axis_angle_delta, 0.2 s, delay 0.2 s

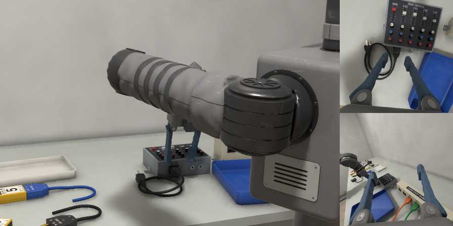R 405 -528 1138, 91 42 -7, 42 -91 -2, 124. L 548 -184 919, 26 -14 -95, -48 -88 -1, 51. Camera -427 1001 1446, 63 -73 -25, -76 -66 2

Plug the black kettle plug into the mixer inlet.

right position: 0.0 0.0 0.0
left position: -3.4 1.9 5.6; rotation: -0.54 -0.81 0.25 2.1
